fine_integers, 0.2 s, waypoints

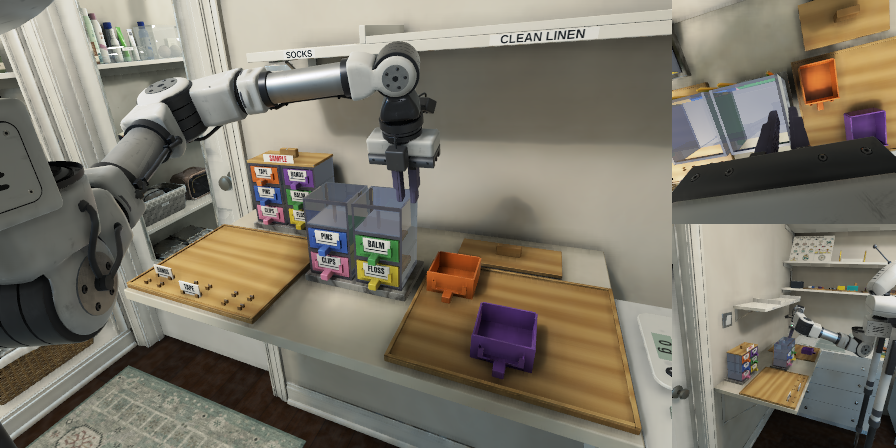R 736 -208 198, 26 1 -96, 0 -100 -1, 14. Base. Camera 89 -408 456, 80 43 -42, 45 -89 -8
73586,-20751,19763,-31055,-26,-4148,1435,0,0,0

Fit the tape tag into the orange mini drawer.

68668,-10912,21763,-31146,39,-4145,6538,7,2,3
